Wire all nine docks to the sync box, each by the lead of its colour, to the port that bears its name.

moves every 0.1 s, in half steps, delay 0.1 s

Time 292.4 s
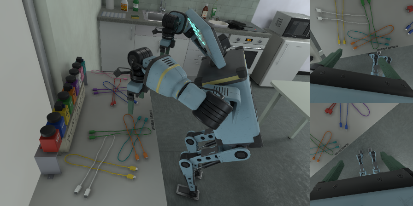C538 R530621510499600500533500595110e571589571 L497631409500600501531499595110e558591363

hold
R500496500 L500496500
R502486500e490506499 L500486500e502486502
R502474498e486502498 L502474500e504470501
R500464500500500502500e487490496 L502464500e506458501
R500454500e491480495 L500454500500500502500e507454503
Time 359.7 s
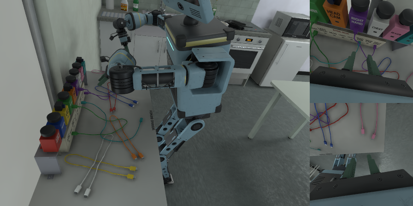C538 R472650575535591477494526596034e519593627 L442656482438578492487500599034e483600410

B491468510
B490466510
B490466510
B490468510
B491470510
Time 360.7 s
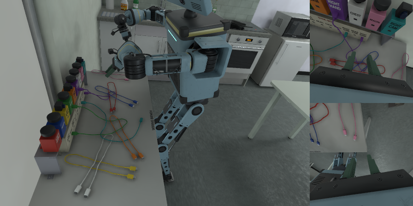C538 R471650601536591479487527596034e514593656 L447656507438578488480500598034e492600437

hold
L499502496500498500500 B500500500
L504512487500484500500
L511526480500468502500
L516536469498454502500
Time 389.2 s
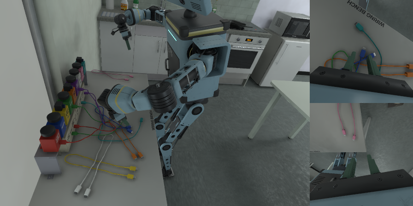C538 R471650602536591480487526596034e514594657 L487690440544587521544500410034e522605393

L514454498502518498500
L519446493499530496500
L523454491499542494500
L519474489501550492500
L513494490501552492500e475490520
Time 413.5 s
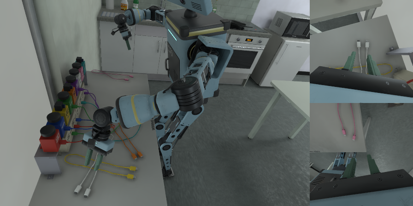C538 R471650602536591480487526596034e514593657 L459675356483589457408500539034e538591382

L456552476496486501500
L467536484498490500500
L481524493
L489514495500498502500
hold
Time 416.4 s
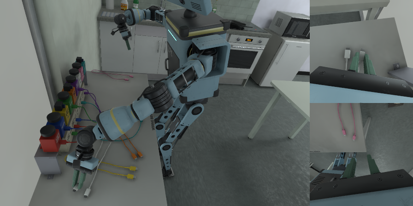C538 R471650602536591480487526596034e514593657 L448693348487587452404501529015e518609397

L531428536500510500500
L541438549500514498500
L545442558502516498500e567444460
L542444569502520500500e570462464
L528452583500524500500e557482474
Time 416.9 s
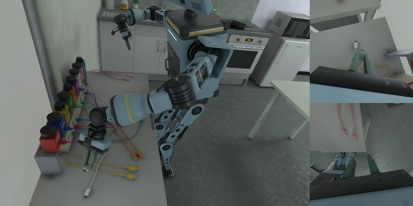C538 R471650602536591480487526596034e514593657 L458673360481587454408501540015e535591383

L509464594500528498500
L490474600500532498500
L481490606500534498500
L477496606500534500500
L479498606502534500500
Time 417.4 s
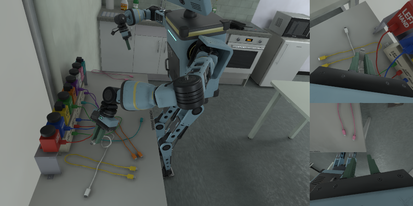C538 R471650602536591480487526596034e514594657 L458666383470587460422502562015e541587380

L481500608502534500500e466494517
L481502608500536500500e460492520
L479502606500536500500e459496522
L479504606500534500500e455500525
L477498606500534502500e454498529
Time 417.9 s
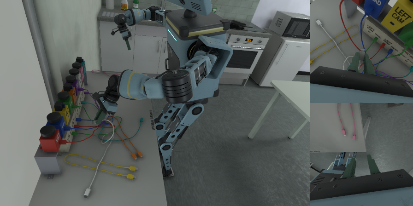C538 R471650602536591480487526596034e514594657 L453666416458587473449502586015e531586385

L479504606500534500500e450500533
L473520597500530500500
L468544585500528500500
L464564572502524500500
L462574562500522500500
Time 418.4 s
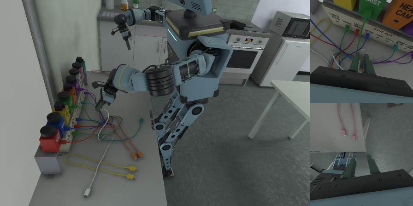C538 R471650602536591480487526596034e514594657 L446671440452587485474502597015e517589395

L458574548500518500500
L450568535500514500500
L446552516
L447532499500502502500
L457512494
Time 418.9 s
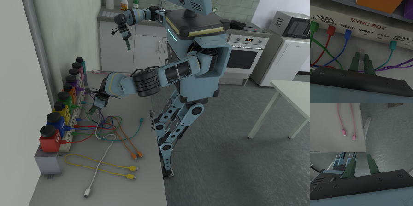C538 R471650602536591480487526596034e514594657 L432690453451587493488502599015e506600409

L473504496
L486500498
hold
L498500498
hold
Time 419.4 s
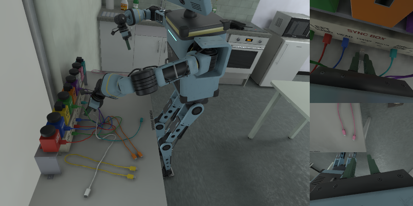C538 R471650602536591480487526596034e514594657 L427692452451587493489501599015e504602412

hold
L490498497
L479498493502500500500
L475498493
L477500495
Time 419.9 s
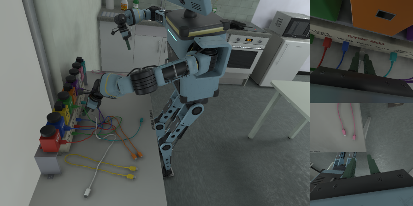C538 R471650602536591480487526596034e514594657 L424691451451587494488501599015e503602413

L479500497
L479500495500500502500e492498513
L473502496501500504500
L469502494499500506500
L473502494
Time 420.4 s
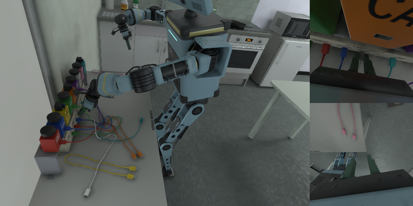C538 R471650602536591480487526596034e514594657 L420691451451587494489500599015e501603417

L473502494
hold
L471502494
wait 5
L471502494
L481500497501500504500
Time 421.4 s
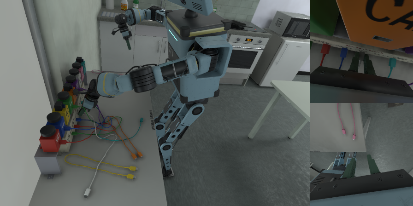C538 R471650602536591480487526596034e514594657 L420691451452587494489500599015e501603417

L493500497
L496500499
hold
hold
hold
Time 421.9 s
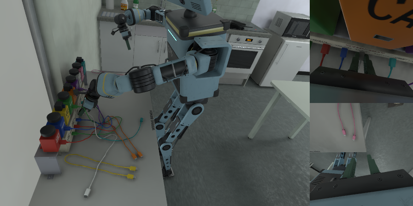C538 R471650602536591480487526596034e514594657 L420691451451587494489500599015e501602416

L496500499500500500519
hold
hold
hold
L502496500
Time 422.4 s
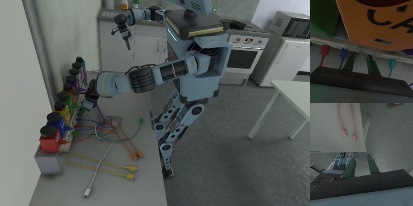C538 R471650602536591480487526596034e514594657 L420691450451587494489500599034e501603416

L512480500
L527462502500498498500
L551448507501498490500
L574440506503496481500
L584438494504486483500
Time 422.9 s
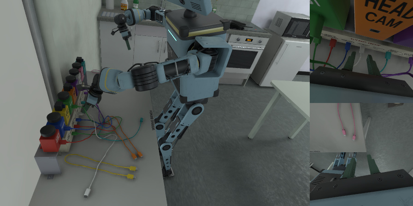C538 R471650602536591480487526596034e514594657 L426684451454588494488500599034e504597411

L586440480502474488500
L582446464501460494500
L574452451500448498500e539466460
L561472443500442500500e532478469
L548492439498442502500
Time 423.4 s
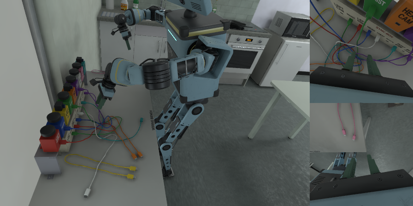C538 R471650602536591480487527596034e514594657 L449667442465592482455500589034e514585399

L546508439498440502500
L550514440498442502500
L556520439496442501500
L562522441496442501500
L565524444498442500500
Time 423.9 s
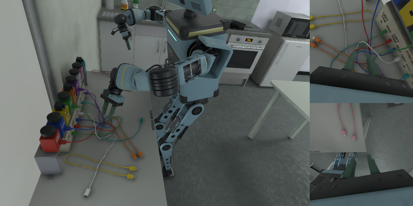C538 R471650602536591480487526596034e514594657 L463670425478590463414500551034e520587393

L565522444498442500500
L565522444496442501500e526508482
L565520446496442501500
L563520447496442499500
L565522446498442498500
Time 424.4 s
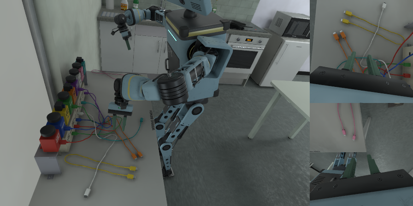C538 R471650602536591480487526596034e514594657 L481676410501589454400500498034e528590387

L565532448498444498500
L564542451496446499500
L553546458498454498500
L538540468498464498500
L525528480498476498500
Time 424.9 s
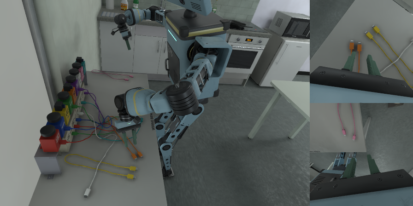C538 R471650602536591480487526596034e514594657 L497686396524587458413500451034e537596382

L515518490500486500500
L507508495500494500500
L502502498500498500500
hold
L500500500
hold
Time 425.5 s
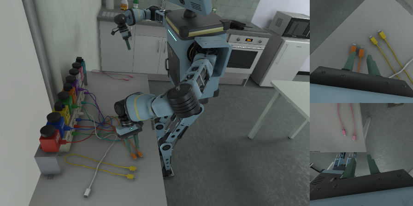C538 R471650602536591480487526596034e514594657 L500689394528587460418501443034e539598382

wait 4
L503516492498496498492
L508532485498494498500
L506536487498494498500
L503530492
L502528498e487508508
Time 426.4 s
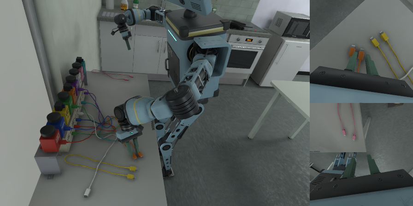C538 R471650602536591480487526596034e514594657 L501694392531586460420501440026e538600382

L500522500
L498512500
hold
L502504500500500500474
hold
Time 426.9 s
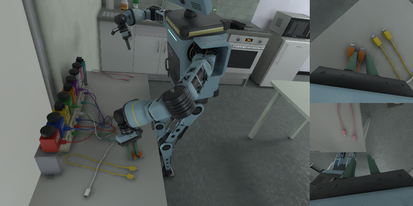C538 R471650602536591480487526596034e514593657 L501699391531586459420500440026e536602384

hold
hold
hold
hold
L500476500
L498448502500502500500
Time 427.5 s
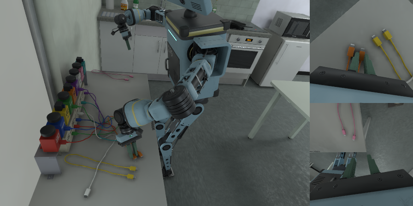C538 R471650602536591480487526596034e514594657 L501699392531586459420500440015e536602384

L486428516500512500500
L475426536500524500500
L458438559500538500500
L444454575500548498500
L435466584500554498500e432482536
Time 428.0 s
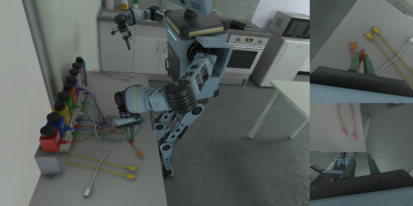C538 R471650602536591480487526596034e514593657 L494681401521586454409500459015e536595383

L432474588500558500500e431482542
L434480590500558500500e436488546
L434480590500558500500e438488547
L434482590500558500500e442488549
L432480592500558502500
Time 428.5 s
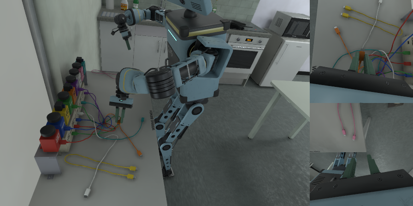C538 R471650602536591480487526596034e514594657 L476674426494586449401501513015e518591395

L432478592500558502500
L434484592500558500500
L435484594500558500500
L435482596500558500500
L437482598500558502500
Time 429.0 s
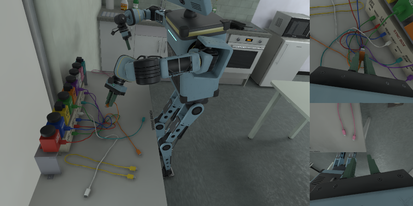C538 R471650602536591480487526596034e514594657 L458669452468586460423501564015e505588409

L439486598500558502500e471486551
L443508595500556500500e473498552
L444532589500554500500e475518550
L448560576502548500500e477540548
L452576563502540500500
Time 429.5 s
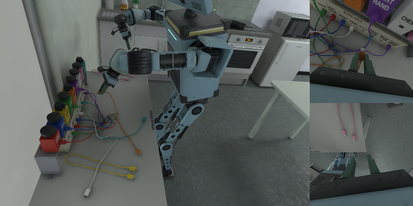C538 R471650602536591480487526596034e514593657 L444670476453586479462501592015e497587424

L449578552500532502500
L447572538500526502500
L444554518
L445532500502504500500
L458516492
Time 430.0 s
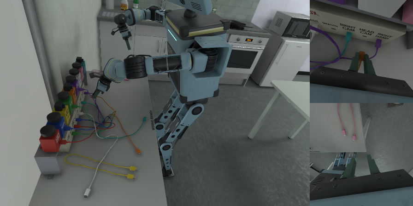C538 R471650602536591480487526596034e514593657 L429689489449586493489501599015e493601437

L475506493
L488500498
hold
hold
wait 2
L490502497
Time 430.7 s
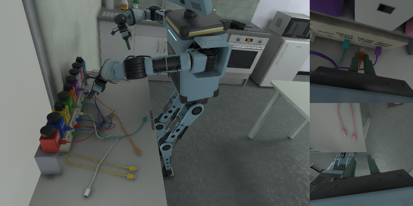C538 R471650602536591480487526596034e514593657 L423691488450586494489500599015e493603440

L481504497500500498500
L479504497
L479502497
L481500497
L482500499
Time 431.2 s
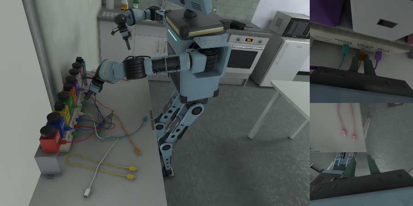C538 R471650602536591480487526596034e514593657 L418691488451587494489501599015e492605442

L477502495499500504500
L473502494
L475502493
L475502495
hold
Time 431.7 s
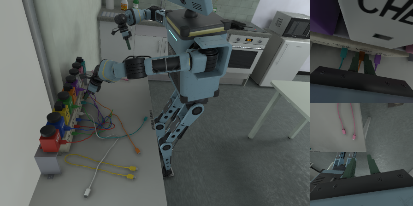C538 R471650602536591480487526596034e514593657 L416691488451587494489501599015e492606445

hold
hold
hold
L473502496
hold
L473502496501500508500
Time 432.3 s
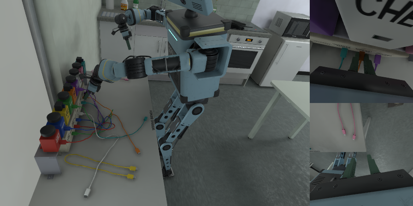C538 R471650602536591480487526596034e514593657 L416691488452587493489501599015e492606445

L475502495
L485502496501500506500
L496500499501500504500
L500500498
hold
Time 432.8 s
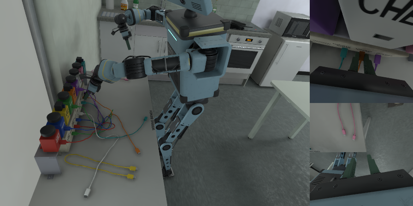C538 R471650602536591480487526596034e514593657 L416691488451587494489501599015e492606444

hold
L498500498500500500519
hold
L500500500
hold
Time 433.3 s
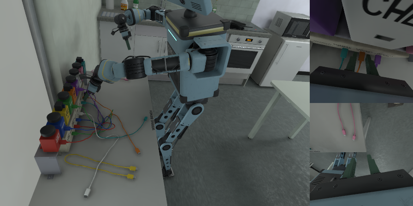C538 R471650602536591480487526596034e514593657 L416691487450587494489500599033e492606444

L502498502
L510482503
L525462503500500498500
L549448503501498490500
L573442504503496481500
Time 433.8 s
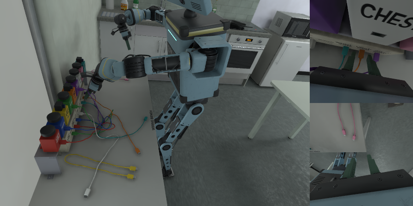C538 R471650602536591480487526596034e514593657 L419687488451587494489501599034e492602441

L581440490503488481500
L583442470502476488500
L578448451501464494500e519448447
L572456435500456498500
L566472424500450500500
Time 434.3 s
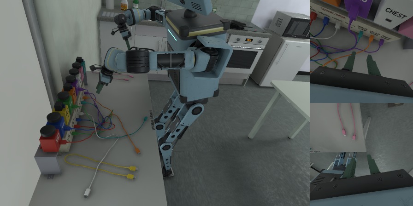C538 R471650602536591480487527596034e514593657 L439671482462592489472500596034e495587427

L563490414500444500500
L560506411498442500500
L558514409496442503500
L560520411496442501500
L565520414498444500500
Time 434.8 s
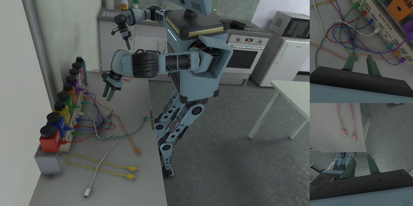C538 R471650602536591480487527596034e514594657 L456669459471591470428500570034e503585412

L569520417498444500500e536508454
L571522417496444501500e536508456
L571522417496444501500e542512454
L571524419496446501500e546516453
L569520419496446501500e550512454
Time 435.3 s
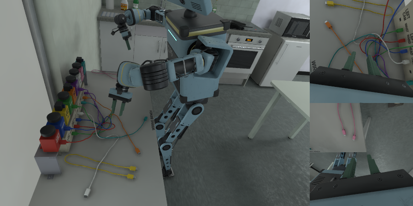C538 R471650602536591480487526596034e514594657 L475674435490590457403500523034e513588399

L571522419498444498500
L570524421498444498500
L570526423496446499500
L566530426496448499500
L563536430498452498500
